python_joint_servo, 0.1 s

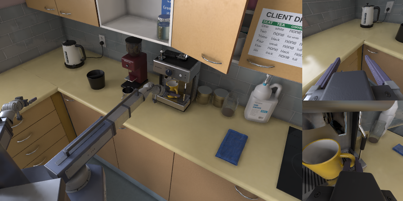R joints 44 113 117 -45 -45 55, 540 -812 1030, 16 -85 -50, -98 -18 0, 11. L joints 0 4 15 0 -27 -1, 680 171 1040, 89 0 -46, 0 -100 0, 80. Torso joints 660. Camera -498 -420 1906, 75 -15 -65, -20 -98 0
right.servo_j([0.770, 0.113, 0.117, -0.787, -0.786, 0.962])
right.gripper.move(0.011)
left.servo_j([0.004, 0.004, 0.015, 0.007, -0.478, -0.010])
left.gripper.move(0.080)
torso.move(0.660)

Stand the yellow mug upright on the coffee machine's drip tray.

right.servo_j([0.772, 0.112, 0.116, -0.785, -0.781, 0.967])
right.gripper.move(0.000)
torso.move(0.656)
